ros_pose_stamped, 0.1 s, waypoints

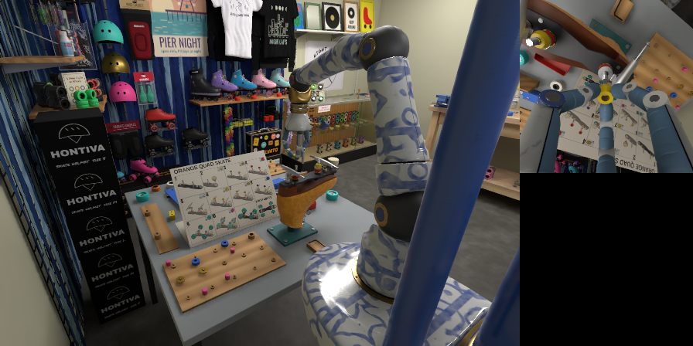R 522 -99 1095, 0 0 -100, -1 100 0, 16, tips 0 -17 146, 13 7 146, -15 9 146. Base. Camera -185 500 1424, 77 -49 -40, -53 -85 0
pose: {position: {x: 0.5218, y: -0.0986, z: 1.0945}, orientation: {x: 0.005, y: -1.000, z: -0.002, w: 0.002}}
gripper: {position: 0.0165}
thumb: {thumb_x: 0.0000, thumb_y: -0.0167, thumb_z: 0.1459}
index: {index_x: 0.0129, index_y: 0.0075, index_z: 0.1464}
middle: {middle_x: -0.0147, middle_y: 0.0087, middle_z: 0.1460}
base: {forward: 0.0000, left: 0.0000, turn_left: 0.000}

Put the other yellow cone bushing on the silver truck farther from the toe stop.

pose: {position: {x: 0.5176, y: -0.1012, z: 1.0777}, orientation: {x: 0.005, y: -1.000, z: -0.001, w: 0.002}}
gripper: {position: 0.0025}
thumb: {thumb_x: 0.0000, thumb_y: -0.0097, thumb_z: 0.1426}
index: {index_x: 0.0030, index_y: 0.0012, index_z: 0.1408}
middle: {middle_x: -0.0057, middle_y: 0.0017, middle_z: 0.1410}
base: {forward: -0.0002, left: 0.0004, turn_left: -0.001}
